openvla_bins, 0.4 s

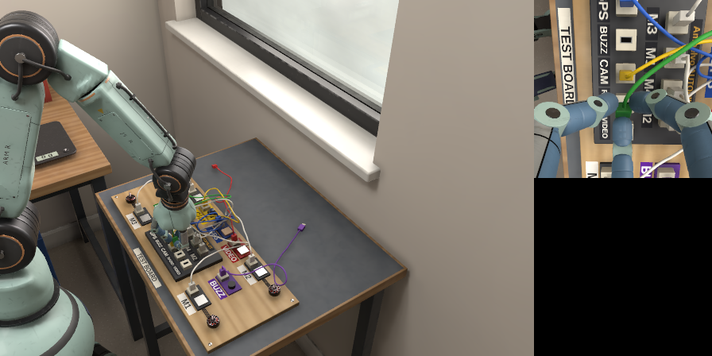R -222 144 1204, -14 64 76, 99 5 14, 13, tips 0 -13 146, 13 7 147, -14 7 145. Base. Camera 934, 0 -79 -61

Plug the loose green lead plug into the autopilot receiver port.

126 139 141 128 128 128 0 128 128 128 129 128 129 128 128 128 128 128 128
